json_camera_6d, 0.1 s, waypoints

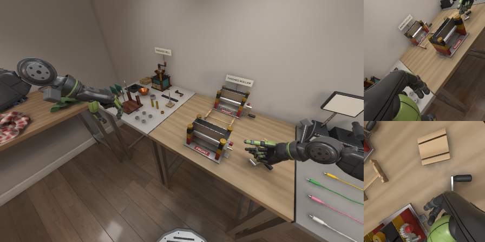R 287 109 544, -84 -8 54, 41 54 73, 54, tips 15 4 126, 16 91 127, 4 56 109, -10 40 66, -21 39 60. L -273 -13 486, 0 74 67, -82 39 -42, 36, tips 15 -21 125, 24 -72 125, 6 -73 126, -10 -41 66, -21 -39 60. Base. Camera 549, 0 -74 -67
{"right": {"position": [0.287, 0.109, 0.544], "rotation": [0.350, -0.839, 0.416, 0.414, 0.537, 0.735], "gripper": 0.054, "thumb": [0.015, 0.004, 0.126], "index": [0.016, 0.091, 0.127], "middle": [0.004, 0.056, 0.109], "ring": [-0.010, 0.040, 0.066], "little": [-0.021, 0.039, 0.060]}, "left": {"position": [-0.273, -0.013, 0.486], "rotation": [0.576, 0.550, -0.605, -0.818, 0.389, -0.425], "gripper": 0.036, "thumb": [0.015, -0.021, 0.125], "index": [0.024, -0.072, 0.125], "middle": [0.006, -0.073, 0.126], "ring": [-0.010, -0.041, 0.066], "little": [-0.021, -0.039, 0.060]}, "base": [0.000, 0.000, 0.000]}

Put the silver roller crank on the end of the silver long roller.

{"right": {"position": [0.286, 0.109, 0.544], "rotation": [0.349, -0.841, 0.414, 0.409, 0.534, 0.740], "gripper": 0.096, "thumb": [0.015, -0.012, 0.123], "index": [0.024, 0.106, 0.124], "middle": [0.006, 0.106, 0.125], "ring": [-0.010, 0.040, 0.065], "little": [-0.021, 0.039, 0.060]}, "left": {"position": [-0.274, -0.013, 0.487], "rotation": [0.576, 0.551, -0.604, -0.818, 0.392, -0.422], "gripper": 0.037, "thumb": [0.015, -0.021, 0.125], "index": [0.024, -0.072, 0.125], "middle": [0.006, -0.072, 0.126], "ring": [-0.010, -0.041, 0.066], "little": [-0.021, -0.039, 0.060]}, "base": [0.000, 0.000, 0.000]}
